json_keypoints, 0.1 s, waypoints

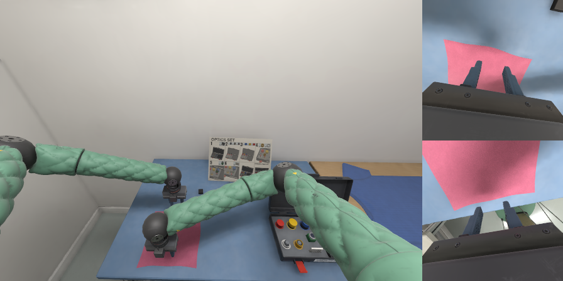R 429 196 93, 0 0 -100, 1 -100 0, 44. L 658 198 93, 0 0 -100, 2 -100 0, 44. Base. Camera 155 6 837, 83 2 -56, 2 -100 0
{"right": {"points": [429.5, 196.2, 212.9, 429.2, 227.8, 92.9, 429.6, 164.1, 93.0]}, "left": {"points": [657.9, 197.4, 212.5, 658.1, 165.5, 92.4, 657.0, 229.9, 92.6]}, "base": [0.0, 0.0, 0.000]}

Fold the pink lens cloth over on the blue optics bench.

{"right": {"points": [428.8, 198.6, 207.5, 428.7, 229.4, 87.3, 429.7, 165.8, 87.8]}, "left": {"points": [657.9, 200.3, 207.0, 658.1, 168.2, 87.0, 657.0, 232.6, 87.0]}}
